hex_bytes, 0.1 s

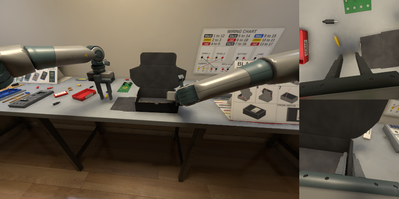R 159 335 552, 4 56 83, 100 2 -6, 16. L -275 329 547, 0 100 0, 100 0 -7, 45. Base. Head 0 32. Camera 364, 0 53 85, 100 0 0

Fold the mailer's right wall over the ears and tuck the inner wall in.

8097F48027FF7F2808DF38018047FF800800800A54800800800800800
